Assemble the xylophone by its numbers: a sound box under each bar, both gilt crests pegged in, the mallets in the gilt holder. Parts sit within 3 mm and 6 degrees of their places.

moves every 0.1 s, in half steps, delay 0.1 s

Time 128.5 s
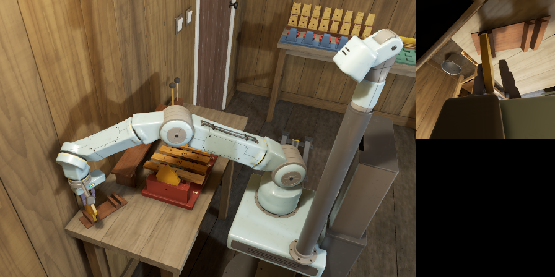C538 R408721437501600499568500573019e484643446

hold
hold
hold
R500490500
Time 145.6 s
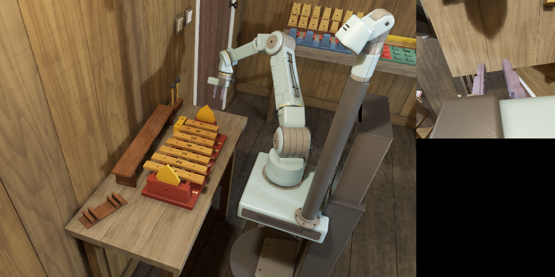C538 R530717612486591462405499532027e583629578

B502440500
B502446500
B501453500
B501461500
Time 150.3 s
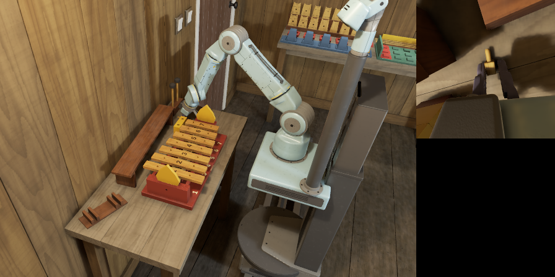C538 R480743594465592519546500589020e532624568

hold
R500500500500502500500
hold
hold
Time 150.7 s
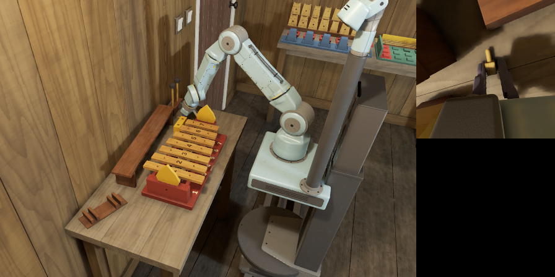C538 R480743594465592519547500588020e532624567

R500500500500500500492
hold
hold
hold
R500498500
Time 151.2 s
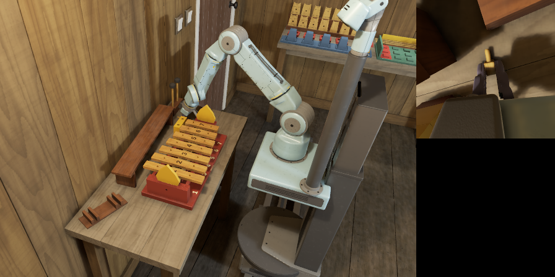C538 R479743594465592519547500588016e532624567

R500482500500500500495
R500460500
R501430498
R500402500
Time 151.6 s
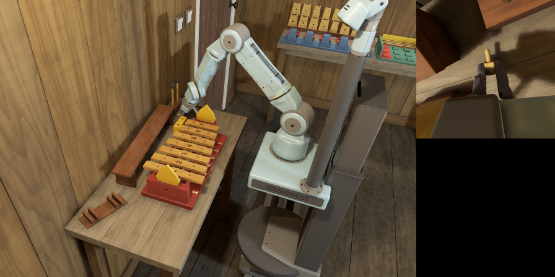C538 R479735594465592519547500588015e535618562

R501382498
R500376496e544440429
R497388475500510500500e540448423
R495410451500520500500e529460415
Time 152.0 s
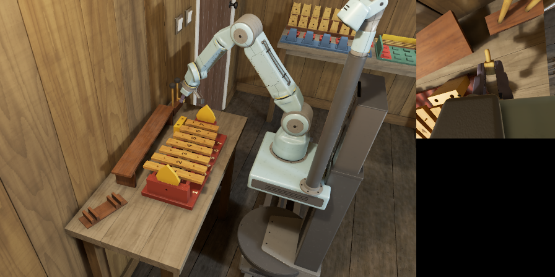C538 R479709592465592520550500587015e544605545

R491446428500528500500e512476408
R492474415501534498500e500490406
R491490407501538498500e495498406
R490494402500540500500e495504408
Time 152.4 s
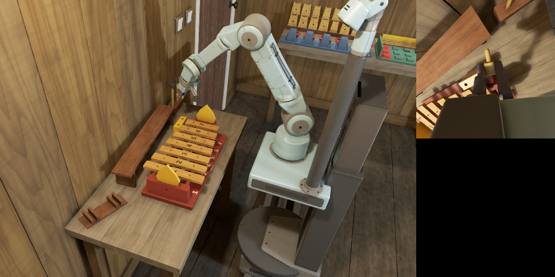C538 R478701574472592528569499572015e545601525

R491496400500540500500e497508413
R491494394500542500500e501510419
R490492387500546500500e501516415
R491492379501548498500e500524406
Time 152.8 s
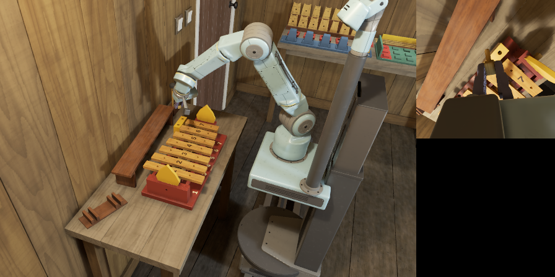C538 R476699551482591536589499546015e546603506

R489492373501550498500
R489492372500550500500
R490492370498548499500
R491492372498544499500
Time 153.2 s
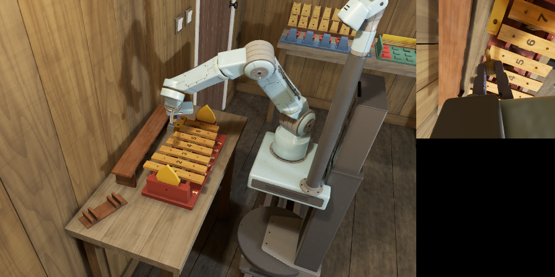C538 R474697523497591541599498510015e545611486

R490492370500542500500
R490492370500540500500
R488492369498536499500
R489492373498530499500
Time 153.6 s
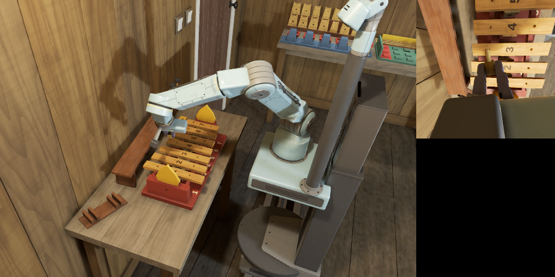C538 R471694494509591540598499480015e544621473

R487492377498522499500
R488492391498514499500
R491496413498508499500
R492504426
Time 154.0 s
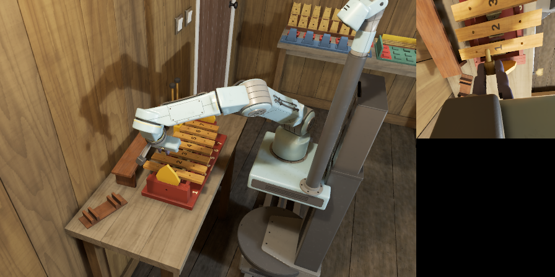C538 R469693470515591539595499467015e541631465

R491518417
R491540417
R493564435
R496578460
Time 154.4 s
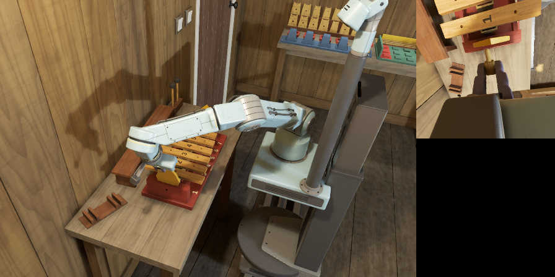C538 R467701453515591539594499467015e537643460

R499584480
R501580496
R502576507
R503570510
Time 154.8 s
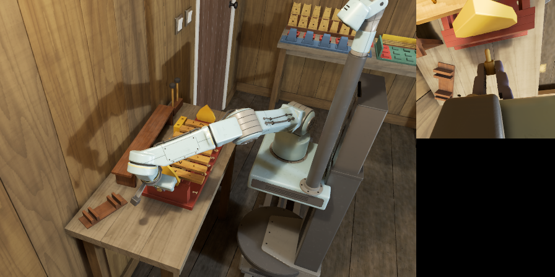C538 R468719451515591538595498467015e535651457

R503562508
R502546505
R501522503
hold
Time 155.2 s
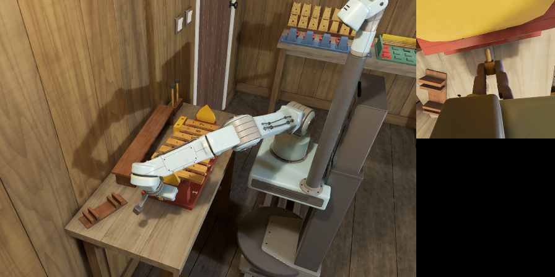C538 R468729452515591538595498467015e535655455

hold
R503500503
R505500508
R505500508
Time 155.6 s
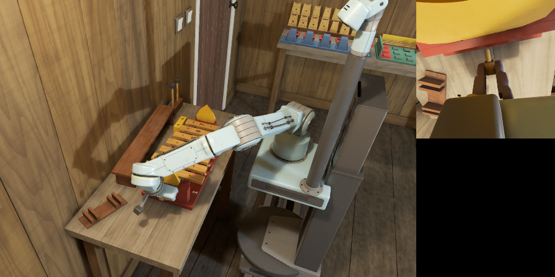C538 R469729453515591538595499468015e535654455

R504500506
R502500505
R502500505
R502500505
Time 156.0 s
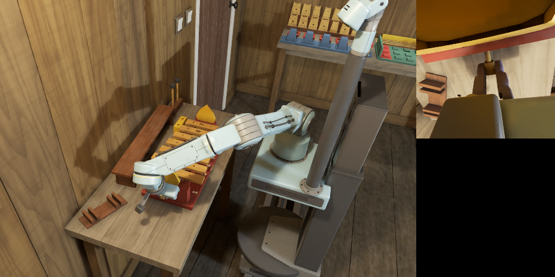C538 R469729455515591538595498467015e536653455

R502498505
R503500510
R503500514
R504500517
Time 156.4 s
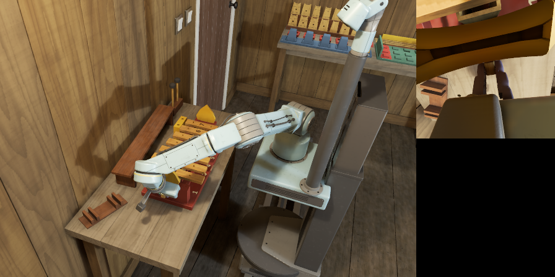C538 R470729457515591538595498468015e536651455

R507500516
R505500510
hold
hold
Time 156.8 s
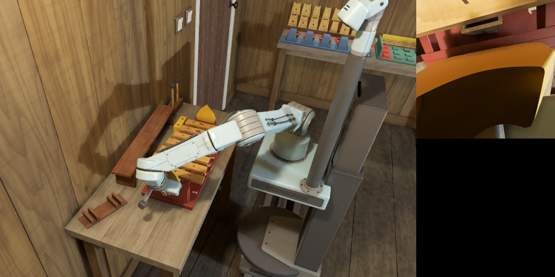C538 R471729459515591538595498468015e537650455

R499500502500500500529
hold
hold
hold
hold
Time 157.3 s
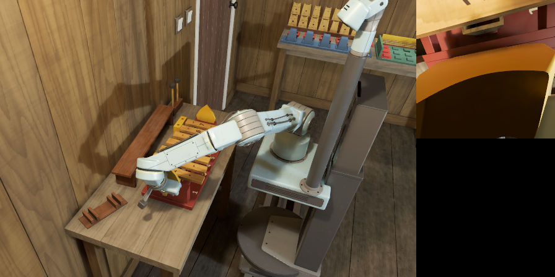C538 R471729459514591538595499468044e537650456

hold
hold
R496500500
R493488497
R492468488
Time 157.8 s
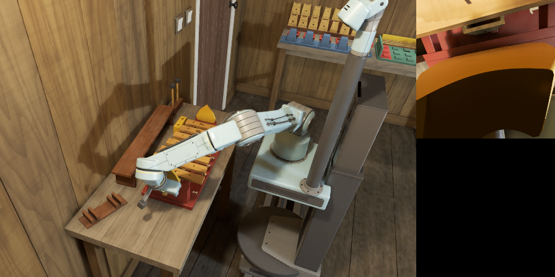C538 R470728459515591538595498467044e537650456

R493448484
R496436488
R497418501
R501396515
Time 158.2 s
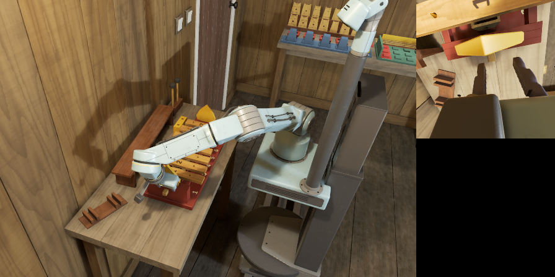C538 R469714457514591538595498468044e538644458

R499394542
R497416574e514442531
R499450587
R500476579
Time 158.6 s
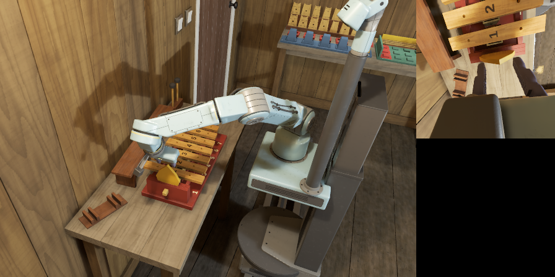C538 R469695470514591538595498468044e540632465

R497492580502496501500
R496500593500492500500
R498500611498488499500
R496500623496480499500
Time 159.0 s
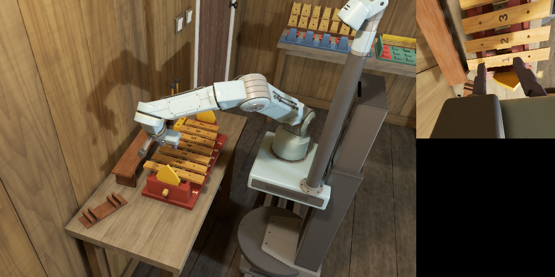C538 R468694491512592538596498473044e541624472

R496500627496472499500
R495498631494468498500
R495498629494464498500
R496500627494458498500
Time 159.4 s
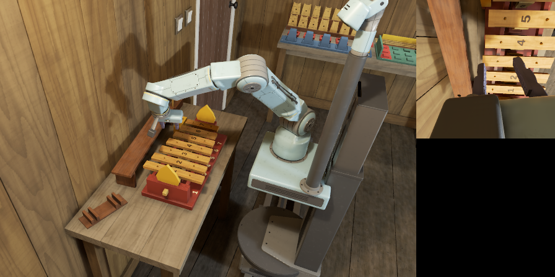C538 R467694520505593536600496497044e539615487

R496500627493454497500
R495500631493452497500
R494500628493450497500
R494498626491448496500
